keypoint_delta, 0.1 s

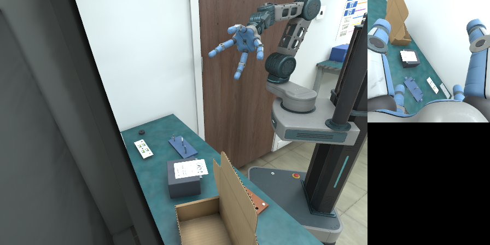R 169 201 769, -56 30 -77, -81 2 59, 160, tips 0 -93 158, 93 0 158, 0 93 158, -93 0 158. Base. Camera 1405, -5 52 85, 100 9 0

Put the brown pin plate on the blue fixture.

R500500499m500500500 B552503574
